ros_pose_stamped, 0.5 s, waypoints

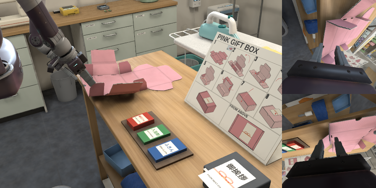R 381 -18 113, 45 -5 -89, 11 99 0, 36. L 377 139 85, 55 -39 -74, 78 -8 62, 40. Base. Camera 122 -992 596, 39 78 -50, 87 -48 -7
right_pose: {position: {x: 0.3810, y: -0.0177, z: 0.1132}, orientation: {x: 0.053, y: 0.971, z: -0.015, w: 0.234}}
right_gripper: {position: 0.0363}
left_pose: {position: {x: 0.3769, y: 0.1388, z: 0.0847}, orientation: {x: 0.727, y: 0.585, z: 0.097, w: 0.346}}
left_gripper: {position: 0.0402}
base: {forward: 0.0000, left: 0.0000, turn_left: 0.000}

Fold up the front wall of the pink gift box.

right_pose: {position: {x: 0.3803, y: -0.0184, z: 0.1116}, orientation: {x: 0.052, y: 0.972, z: -0.017, w: 0.228}}
right_gripper: {position: 0.0403}
left_pose: {position: {x: 0.3775, y: 0.1389, z: 0.0843}, orientation: {x: 0.727, y: 0.585, z: 0.096, w: 0.346}}
base: {forward: 0.0001, left: 0.0000, turn_left: 0.000}
